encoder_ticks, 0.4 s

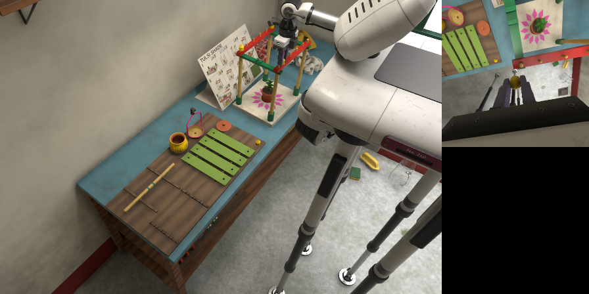R joints 109 110 -71 114 -64 97 13, 521 -290 400, 0 1 -100, -3 -100 -1, 21. Torso joints 687. Base. Camera 53 775 1189, 38 -52 -76, -81 -59 -1
3283,3300,1235,3350,1323,3154,2193,21,687,0,0,2048

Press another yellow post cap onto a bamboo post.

3247,3294,1191,3116,1258,3212,1997,0,687,0,0,2048
